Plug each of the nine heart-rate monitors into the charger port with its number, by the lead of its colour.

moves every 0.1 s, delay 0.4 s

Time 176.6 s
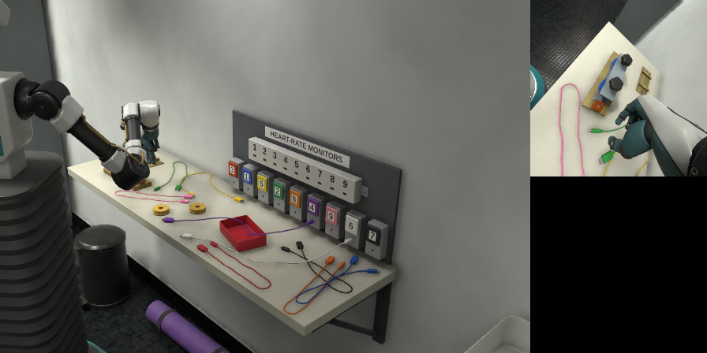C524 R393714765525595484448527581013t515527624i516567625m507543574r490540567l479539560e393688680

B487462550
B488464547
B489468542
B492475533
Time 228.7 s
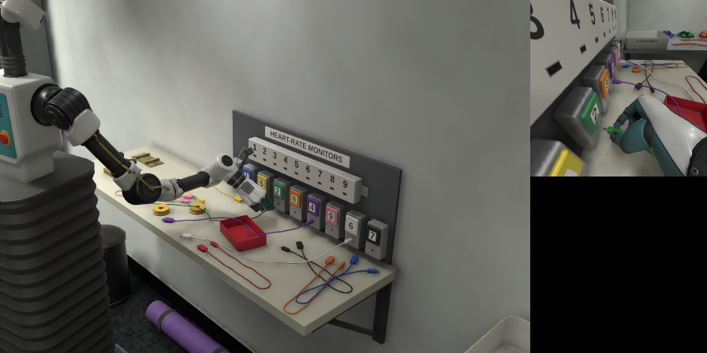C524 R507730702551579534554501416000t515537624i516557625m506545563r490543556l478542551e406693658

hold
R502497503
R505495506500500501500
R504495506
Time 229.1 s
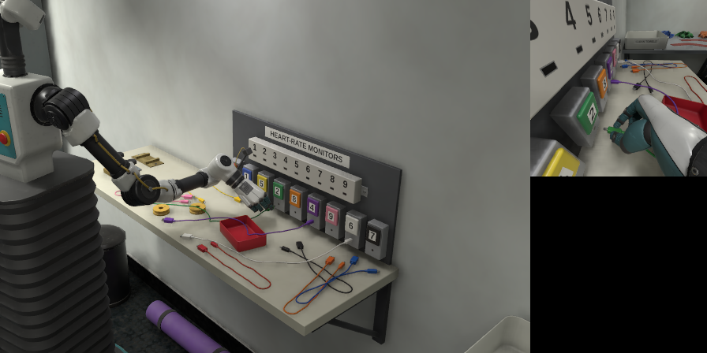C524 R506730702551579534554501416000t515537624i516557625m506545563r490543556l478542551e405694657

hold
hold
R498498500
hold
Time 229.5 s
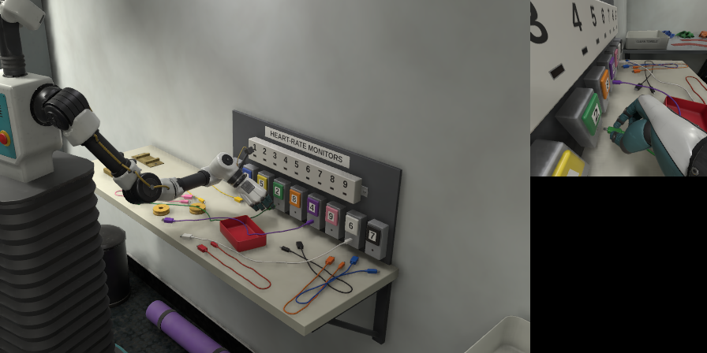C524 R508730703550580534554502416000t515537624i516557625m506545563r490543556l478542551e406693659

R499498501
R501498501
R502498502
R503498503
R503498504
R502498505500502500500
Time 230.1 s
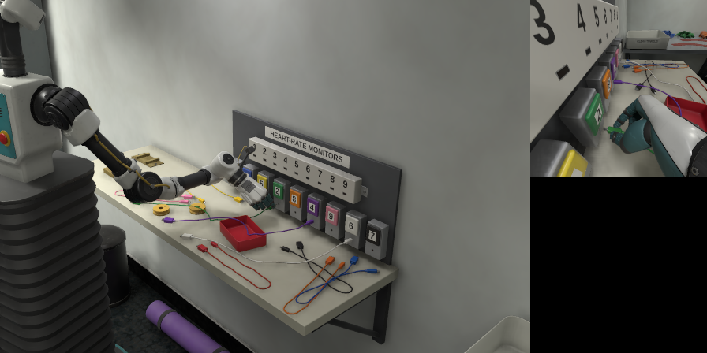C524 R508730704550580534554502416000t515537624i516557625m506545563r490543556l478542551e406692660

R501498504
hold
hold
R501497502500501499500
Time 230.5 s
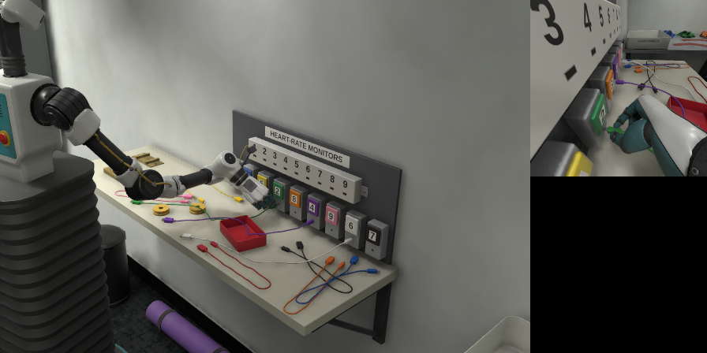C524 R510730705550580534554502416000t515537624i516557625m506545563r490543556l478542551e407691662

R502497502500502499500
R502498503500502500500
R502499503500502500500t507530486
R501498504499501501500
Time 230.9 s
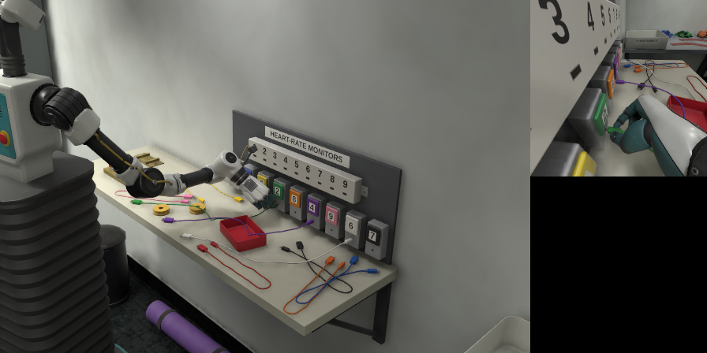C524 R510730706551580533552502415000t515537624i516557625m506545563r490543556l478542551e408690664

R501498504498501502500
R502497504
R502497504499500501500
hold
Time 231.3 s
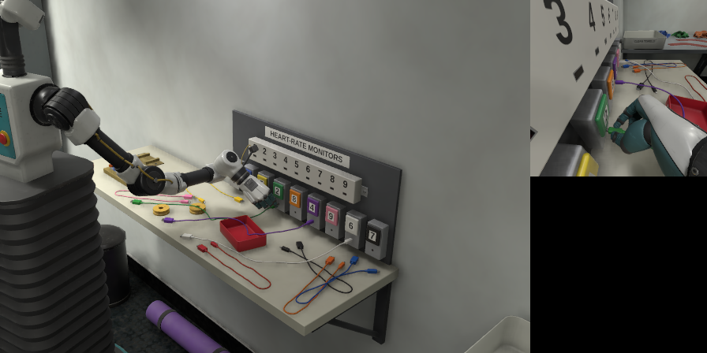C524 R511730706551580531550501413000t514537624i516557625m506545563r490543556l478542551e408689666

hold
R502498503
hold
hold
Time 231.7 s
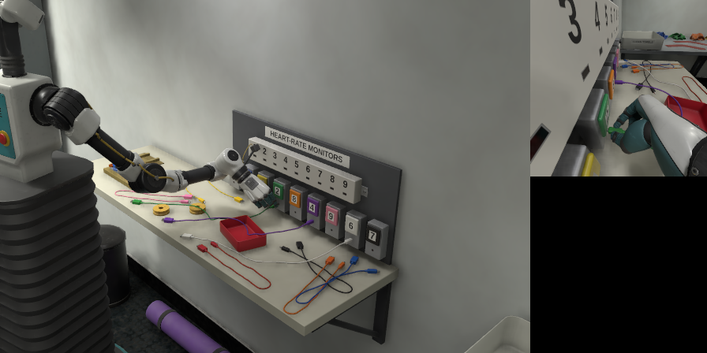C524 R511730706550582528549501413000t514537624i516557625m506545563r490543556l478542551e409688668

R503498505500500501500
R503498506500501501500
R503497507500502500500
R503498507501502499500t509529486
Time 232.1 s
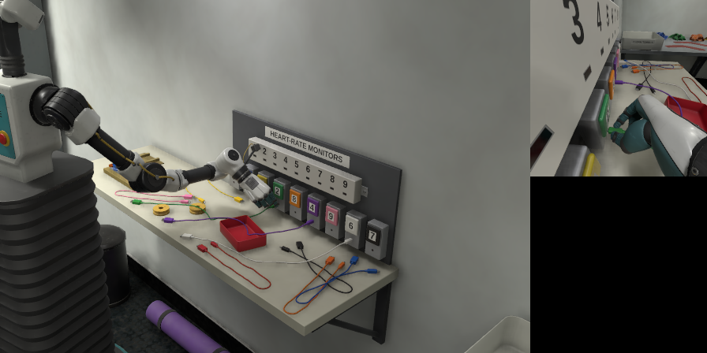C524 R511729706549582528549500413000t514537624i516557625m506545563r490543556l478542551e409688669

R504499507502503498500
R505501507503503497500
R505501508503503497500
R505500509503503497500t506529486
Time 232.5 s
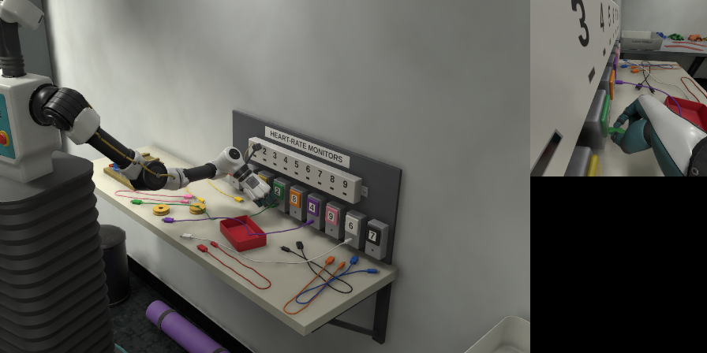C524 R511729706549583527547501412000t513537624i516557625m506545563r490543556l478542551e410687670

hold
hold
hold
R501498502499493501500
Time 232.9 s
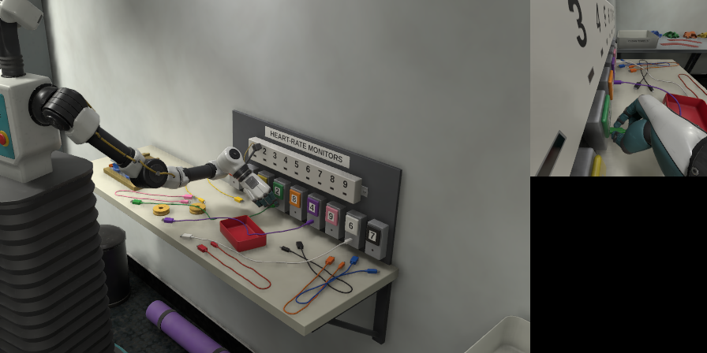C524 R512729707552581526543501410000t513538623i516558625m506545563r490543556l478542551e410686673

R501497499497488503500
R500497497497486504500
R499496496497488503500
R498496496498492501500
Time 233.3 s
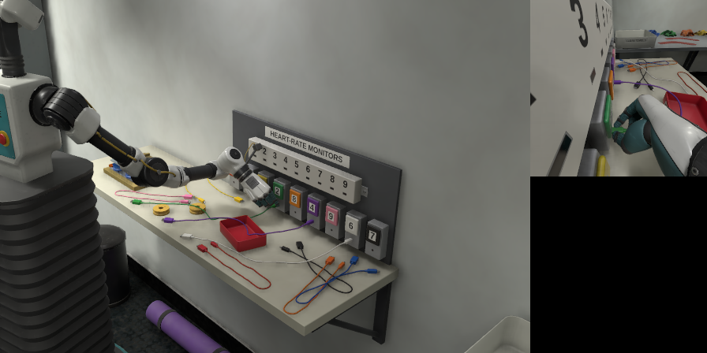C524 R512729708554580526541502409000t511539623i516558626m506545563r490543556l478542551e410685674

hold
R497497497
R497497498500500500500
hold
